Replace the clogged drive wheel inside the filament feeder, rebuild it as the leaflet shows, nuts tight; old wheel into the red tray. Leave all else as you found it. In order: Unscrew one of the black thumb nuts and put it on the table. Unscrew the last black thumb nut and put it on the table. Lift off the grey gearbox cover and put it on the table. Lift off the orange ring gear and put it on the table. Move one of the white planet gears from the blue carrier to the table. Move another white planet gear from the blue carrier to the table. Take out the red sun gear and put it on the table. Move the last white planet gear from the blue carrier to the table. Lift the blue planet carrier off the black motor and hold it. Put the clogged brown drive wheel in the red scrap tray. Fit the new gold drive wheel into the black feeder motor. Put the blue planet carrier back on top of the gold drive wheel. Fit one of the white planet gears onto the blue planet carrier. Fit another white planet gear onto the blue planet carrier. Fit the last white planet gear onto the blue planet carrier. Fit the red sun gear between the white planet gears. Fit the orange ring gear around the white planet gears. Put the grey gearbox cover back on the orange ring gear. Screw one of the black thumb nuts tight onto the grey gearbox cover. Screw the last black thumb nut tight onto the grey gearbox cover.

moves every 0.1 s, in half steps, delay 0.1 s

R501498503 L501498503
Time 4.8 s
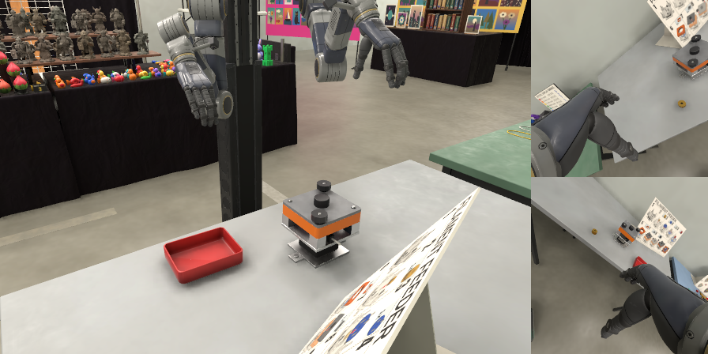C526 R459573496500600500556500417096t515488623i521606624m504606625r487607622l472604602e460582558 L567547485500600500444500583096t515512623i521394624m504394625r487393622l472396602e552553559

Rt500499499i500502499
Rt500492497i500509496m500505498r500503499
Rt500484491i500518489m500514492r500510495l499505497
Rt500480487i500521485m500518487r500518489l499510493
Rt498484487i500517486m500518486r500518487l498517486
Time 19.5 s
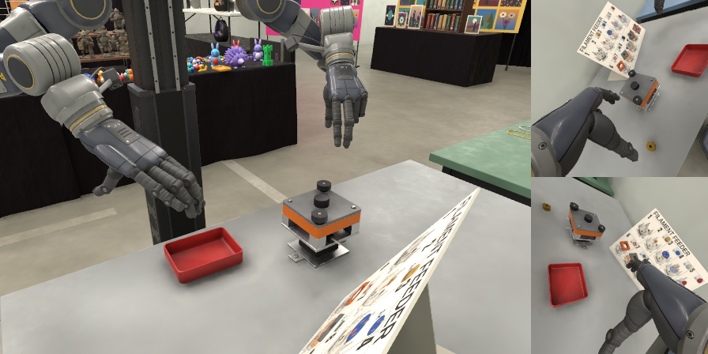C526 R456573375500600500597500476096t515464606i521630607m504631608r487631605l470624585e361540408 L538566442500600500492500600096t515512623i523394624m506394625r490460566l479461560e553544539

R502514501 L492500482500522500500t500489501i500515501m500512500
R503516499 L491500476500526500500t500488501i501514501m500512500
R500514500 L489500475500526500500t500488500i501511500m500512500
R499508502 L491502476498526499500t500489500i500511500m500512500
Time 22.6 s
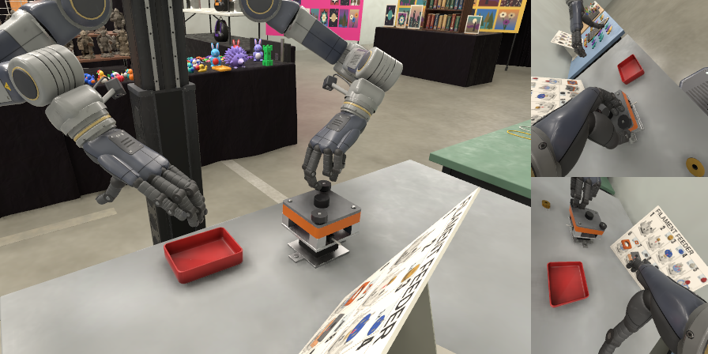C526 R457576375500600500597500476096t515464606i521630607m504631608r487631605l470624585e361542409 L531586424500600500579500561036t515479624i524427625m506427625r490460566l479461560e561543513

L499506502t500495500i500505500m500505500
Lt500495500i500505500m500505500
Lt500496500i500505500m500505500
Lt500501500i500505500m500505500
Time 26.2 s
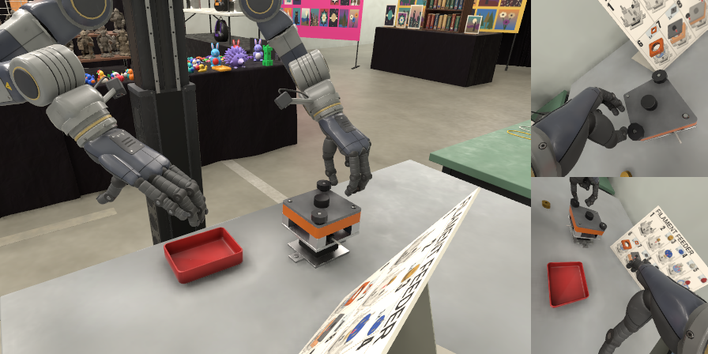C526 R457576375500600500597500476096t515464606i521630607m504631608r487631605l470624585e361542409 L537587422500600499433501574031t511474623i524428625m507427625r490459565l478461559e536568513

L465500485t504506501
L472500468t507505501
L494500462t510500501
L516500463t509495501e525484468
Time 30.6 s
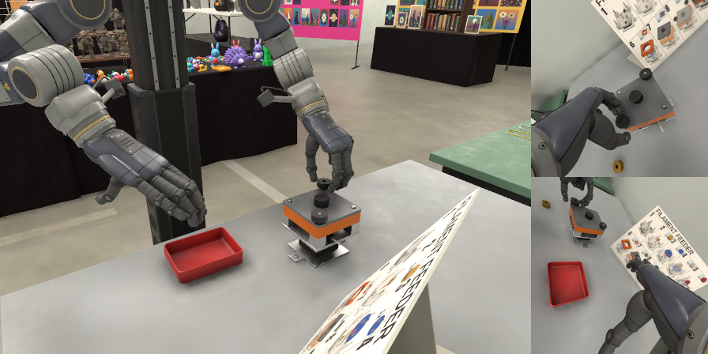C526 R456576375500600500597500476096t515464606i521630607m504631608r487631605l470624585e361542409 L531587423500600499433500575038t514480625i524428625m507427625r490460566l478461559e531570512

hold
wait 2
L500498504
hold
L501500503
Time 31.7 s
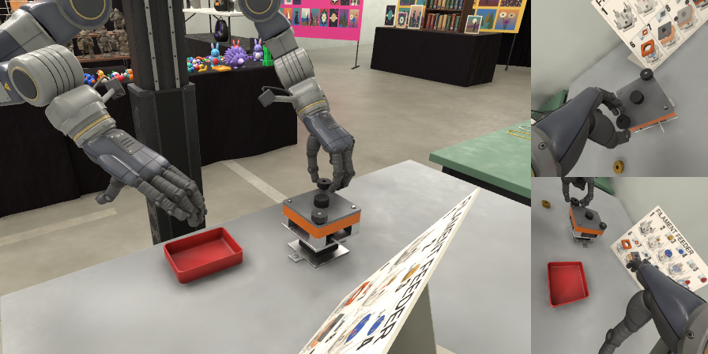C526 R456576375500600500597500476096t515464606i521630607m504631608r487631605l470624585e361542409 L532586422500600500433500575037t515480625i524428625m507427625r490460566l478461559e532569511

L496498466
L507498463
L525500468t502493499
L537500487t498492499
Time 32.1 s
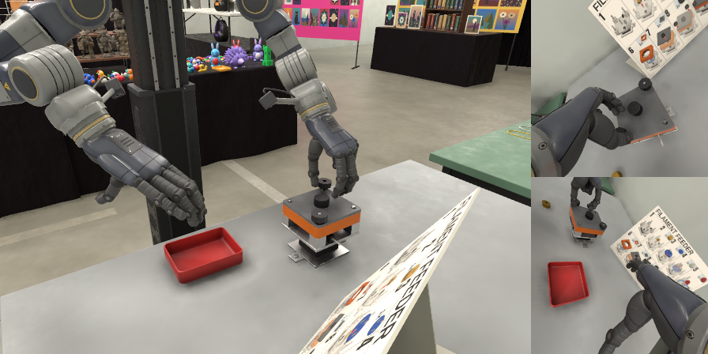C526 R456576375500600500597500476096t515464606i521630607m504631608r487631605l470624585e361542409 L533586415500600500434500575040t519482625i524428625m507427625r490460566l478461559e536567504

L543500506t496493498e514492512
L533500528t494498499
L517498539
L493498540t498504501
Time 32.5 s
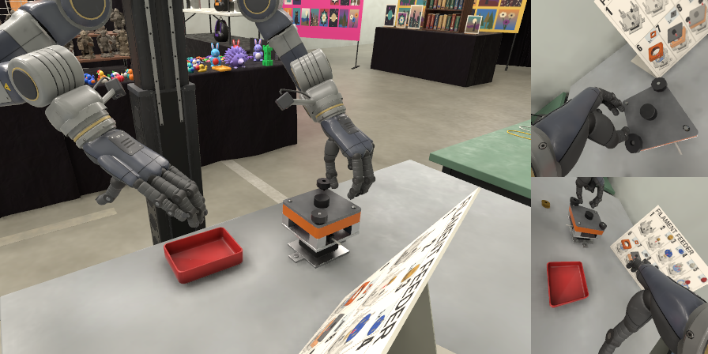C526 R457576375500600500597500476096t515464606i521630607m504631608r487631605l470624585e361542409 L540586419500600500433500575032t514474623i524428625m507427625r490460566l478461559e536567509

L477500533t499504501
L465500517t501504501
L462500502t503503501
L474500497t504502500
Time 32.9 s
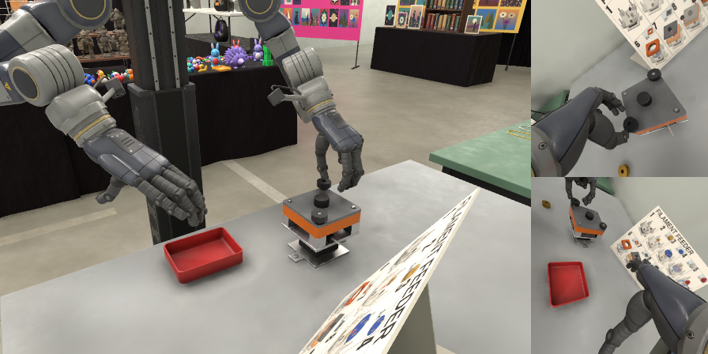C526 R456576375500600500597500476096t515464606i521630607m504631608r487631605l470624585e361542409 L533586423500600499433500575038t512480624i524428625m507427625r490460566l478461559e532570512

L491500500t503499500i500505500m500504500
L494502506m500505500
L491504511t500499500i500505500m500505500
L494502510i500506500m500505500
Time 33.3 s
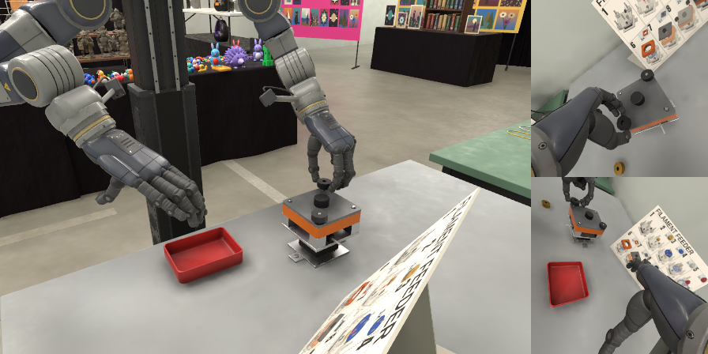C526 R457576375500600500597500476096t515464606i521630607m504631608r487631605l470624585e361542409 L531586423500600500433500575033t515480624i524432625m506432625r490460566l478461559e530570512

Li500505500m500505500
Li500506500m500505500
L499500502i499500500m500503500
Lt500493499i499504499m500503499
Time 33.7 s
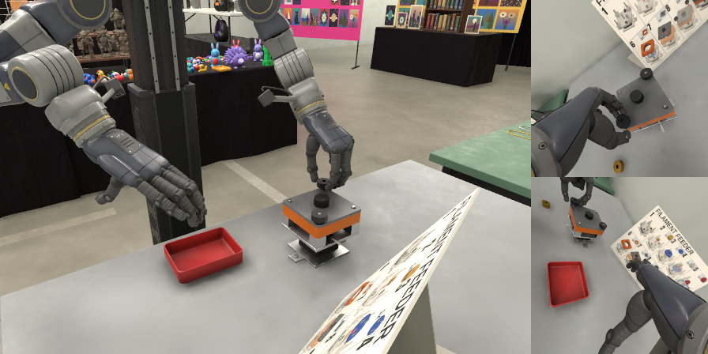C526 R457576375500600500597500476096t515464606i521630607m504631608r487631605l470624585e361542409 L531586423500600500433500575029t515480624i524436626m507436626r490460566l478461559e530571512

L498500503500494500500t501484497i498508497m499506497r500500497l501500498
L498500503500458500500t502476494i498513496m499510495e498500462
L498498503500422500500t502478493i498514495m499511495r500500497l501500497
L498496503500430500500t502477493i498515495m500512495r500500497
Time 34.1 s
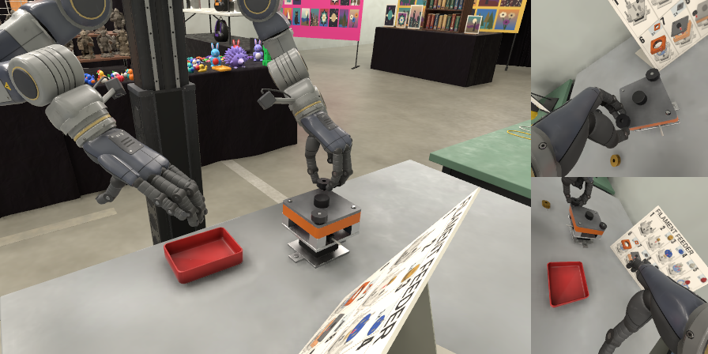C526 R457576375500600500597500476096t515464606i521630607m504631608r487631605l470624585e361542409 L531586424500600499414500551021t515473624i524437625m506437625r490460563l479461557e529571505

L499494502500456500500i498515495l501500498
L501490503500480500500r500500497l500500498
R500498504 L500486504r500500497l500500498
L498484503
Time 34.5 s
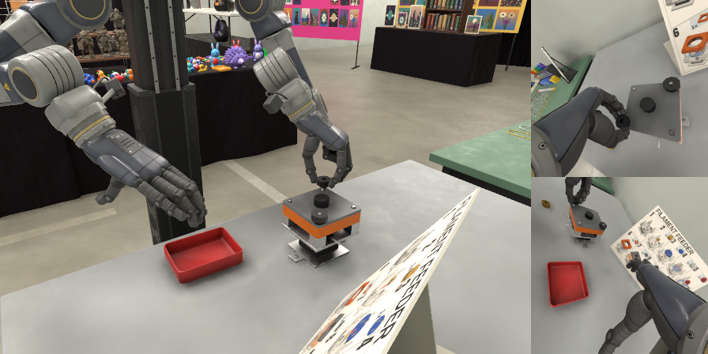C526 R456576375500600500597500476096t515464606i521630607m504631608r487631605l470624585e361542409 L531585424500600499405500533021t515474624i524438625m506438625r490460560l479461554e529570498

L499484502r500499497l500499498
L499488502
L501494503
Lt502476492r499499499l500499499
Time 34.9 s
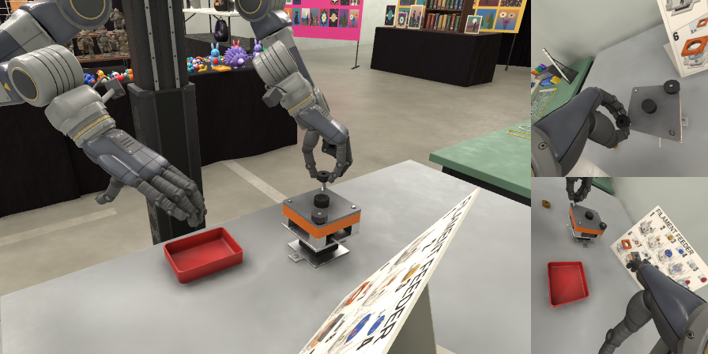C526 R456576375500600500597500476096t515464606i521630607m504631608r487631605l470624585e361542409 L531582424500600499406500533021t515474624i524438625m506438625r490459557l479460552e530569497

hold
hold
Lr500499499l500499499
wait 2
L512490507500510500500
L523484513500522500500e514498529
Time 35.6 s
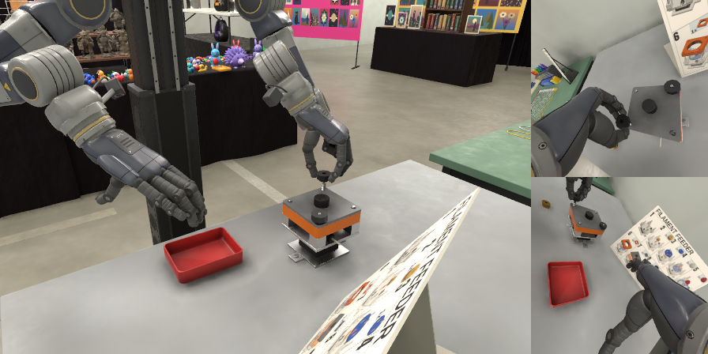C526 R456576375500600500597500476096t515464606i521630607m504631608r487631605l470624585e361542409 L532582424500600500407500536021t515474624i524438625m506438625r490458556l478458551e531569498

L536490518499530502500e512500548
L545500521499534502500
L547504522499536502500
L544506523499536502500
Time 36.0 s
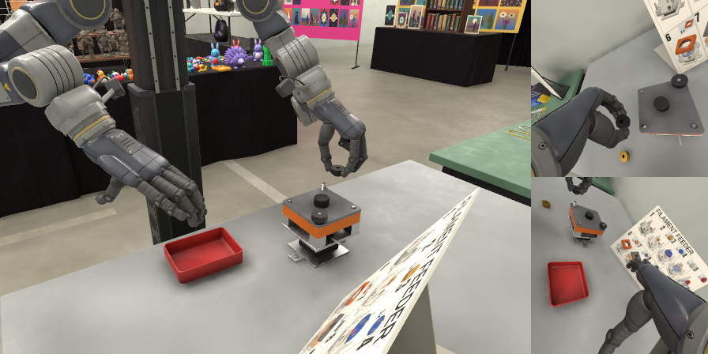C526 R456576375500600500597500476096t515464606i521630607m504631608r487631605l470624585e361542409 L541581428499600500418499558021t515474624i524438625m506438625r490458556l478458551e531570510

L544510523499534502500
L544512520500534500500
L544516520500536500500e499494546
L544522520500536500500e502490545
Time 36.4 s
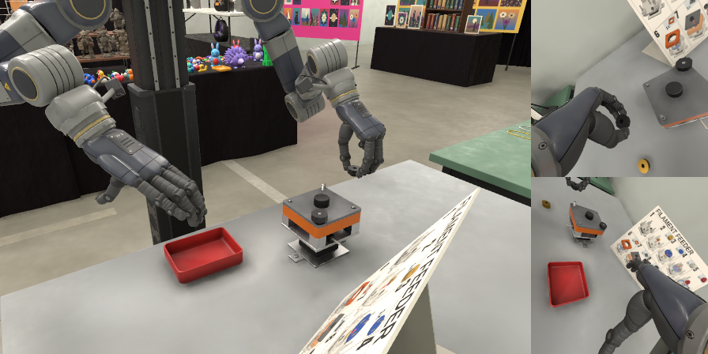C526 R456576375500600500597500476096t515464606i521630607m504631608r487631605l470624585e361542409 L551584432498600500437498578021t515474624i524438625m506438625r490458556l478458551e529570521

L539526520498536499500e502490540
L536530518498534499500
L532534516500534500500
L528538516500536500500
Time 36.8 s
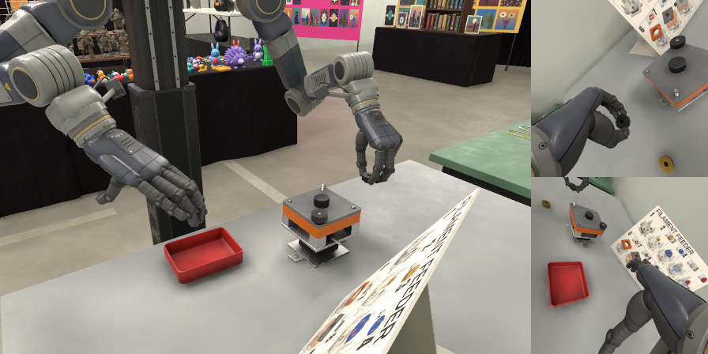C526 R456576375500600500597500476096t515464606i521630607m504631608r487631605l470624585e361542409 L559591436498600501460499592021t515474624i524438625m506438625r490458556l478458551e530568529

L523542513500536500500
L519546511500534500500
L514548508500534500500
L510548506498536499500
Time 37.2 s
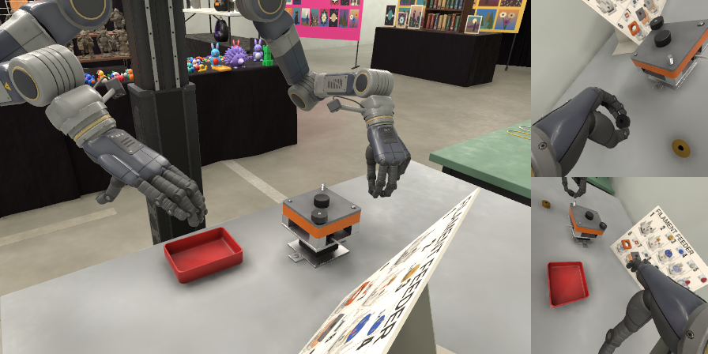C526 R457576375500600500597500476096t515464606i521630607m504631608r487631605l470624585e361542409 L563601438498600502486498599021t515474624i524438625m506438625r490458556l478458551e533565532

L507548504498536499500e521486503
L504548505500532500500e523486497
L501542503500524500500e513494494
L499534502498514499500t502482495i498510497m499508497e503500495
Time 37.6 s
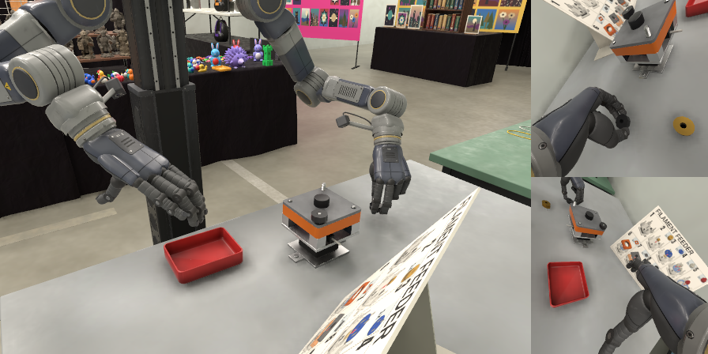C526 R457576375500600500597500476096t515464606i521630607m504631608r487631605l470624585e361542409 L565612438498600502510499600021t515474624i524438625m506438625r490458556l478458551e537563532

L499520502t501494499i499504499m500503499e498502496
Lt500501500i500499500m500499500
Lt500502500i500498500m500498500
Lt500503500i500497500m500497500
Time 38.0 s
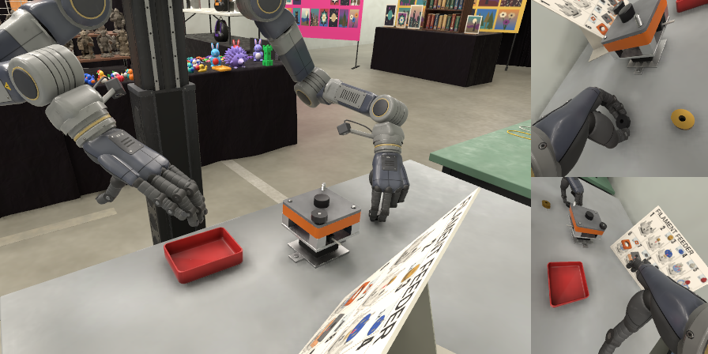C526 R456576375500600500597500476096t515464606i521630607m504631608r487631605l470624585e361542409 L565614438499600501512499599025t515476624i524436626m506436625r490458556l478458551e536563532

Lt500504500i500496500m500496500
L499500502t500505500i500492500m500493500r500500503l501502502
Lt500502500m500494500r500501504l500501503
Lr500502507l501502506
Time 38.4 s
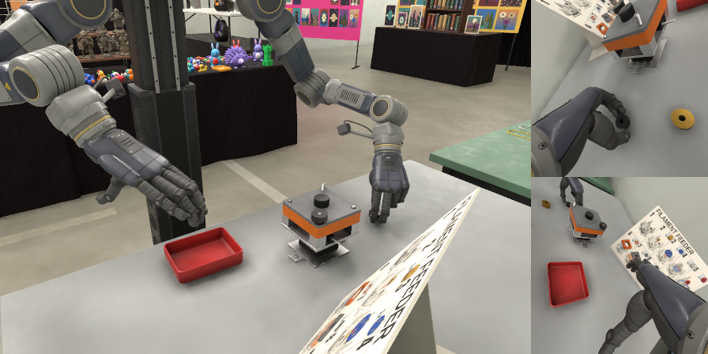C526 R457576375500600500597500476096t515464606i521630607m504631608r487631605l470624585e361542409 L565614438499600501512499599036t515480624i524429626m506429625r490458558l478459553e536563532

Lt500499500m500498500r500500504l500501503
L497498501r500500504l501502503
Lr500500502l501501503
Lt500499500r500500502
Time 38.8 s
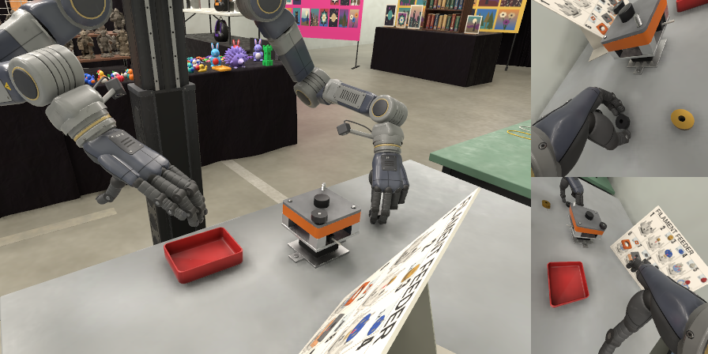C526 R457576375500600500597500476096t515464606i521630607m504631608r487631605l470624585e361542409 L564614438499600501512499599037t515480624i524427626m506428625r490459564l479461557e536563532

Lr500500502
hold
L499490502r500501501
L499474502
L498454499500506500500
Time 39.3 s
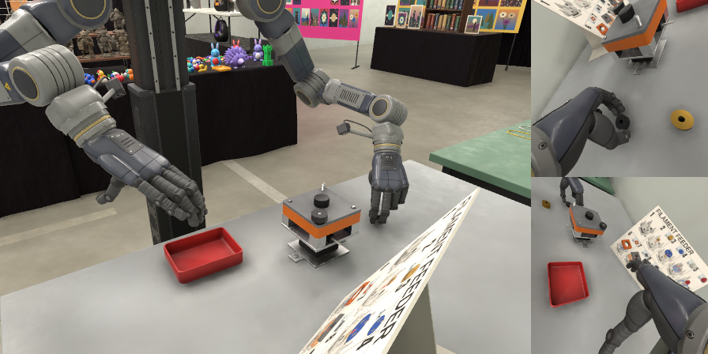C526 R457576375500600500597500476096t515464606i521630607m504631608r487631605l470624585e361542409 L564613438499600501512499599036t515479624i524427626m506428625r490459566l479461559e536563532

L494432494498516499500
L482420483498526499500
L471418470499530497500
L459426458498530499500e558462464
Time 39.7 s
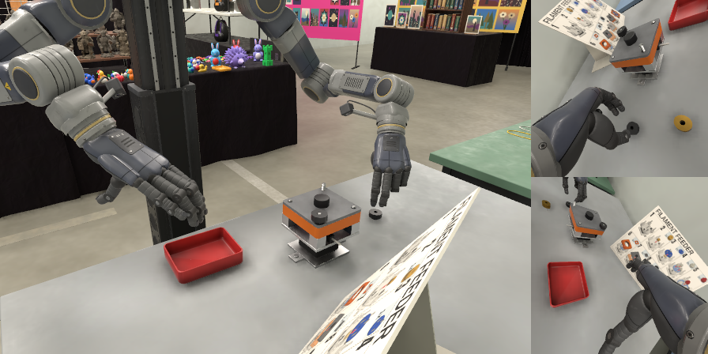C526 R457576375500600500597500476096t515464606i521630607m504631608r487631605l470624585e361542409 L562598435500600500526500597036t515479624i524427626m506428625r490460566l479461559e545557529

L447438447500530500500
L443450438500530500500
L439462433499530502500
L437472432499528502500
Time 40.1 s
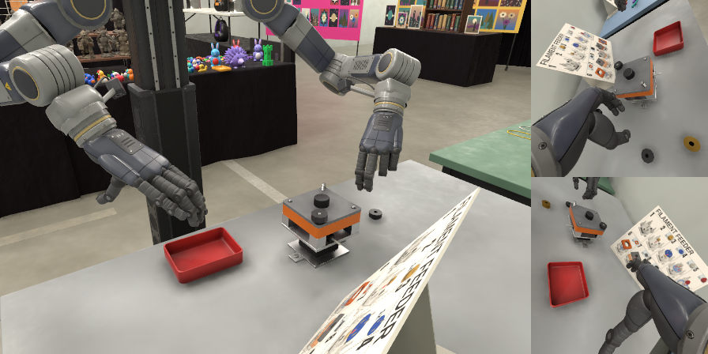C526 R457576375500600500597500476096t515464606i521630607m504631608r487631605l470624585e361542409 L551585422500600500547500588036t515479624i524427626m506428625r490460566l479461559e556550516

L436480431500530500500e522472416
L434486430498530499500e517470413
L434490430498528499500
L438494435499528502500
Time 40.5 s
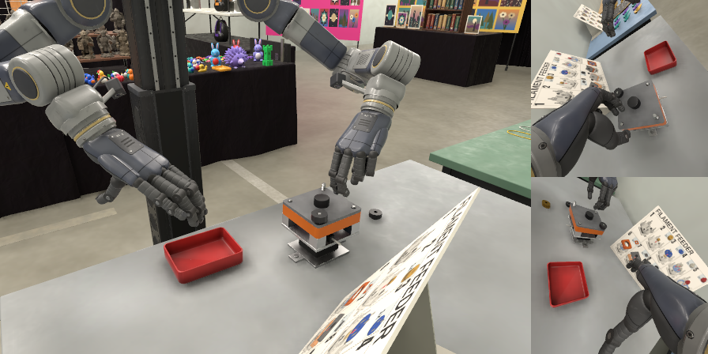C526 R457576375500600500597500476096t515464606i521630607m504631608r487631605l470624585e361542409 L536581407500600500566499575036t515479624i524427626m506427625r490460566l479461559e559544497

L445496443499524502500
L458502457498518499500
L474508473498514499500
L486508488
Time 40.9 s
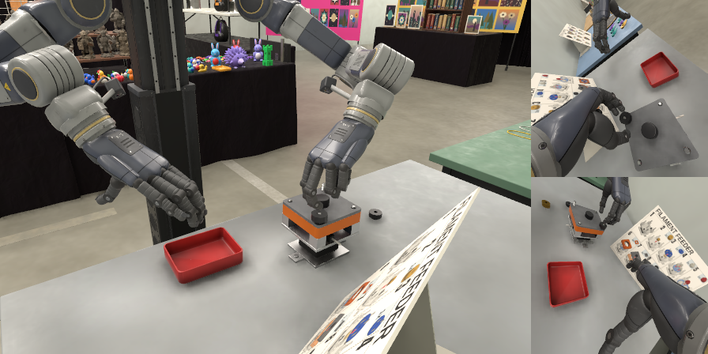C526 R456576375500600500597500476096t515464606i521630607m504631608r487631605l470624585e361542409 L525581395500600501578499562036t515479624i524427626m506427625r490460566l479461559e556541483

L497506498499502502500
hold
L501500503
hold
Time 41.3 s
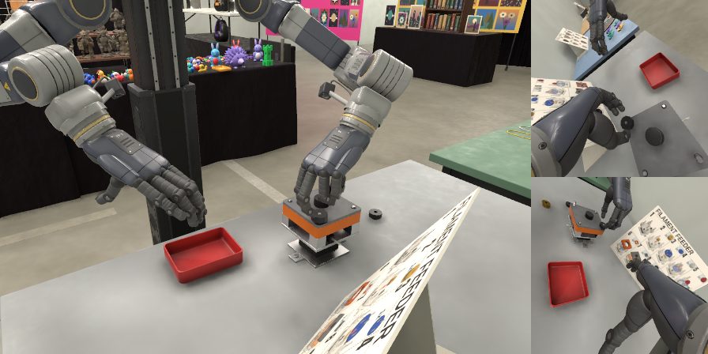C526 R456576375500600500597500476096t515464606i521630607m504631608r487631605l470624585e361542409 L524583393500600500579500561036t515479624i524427626m506427625r490460566l479461559e556542482

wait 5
L501498503
hold
hold
L501510503498502499500
L501520505
L501520505
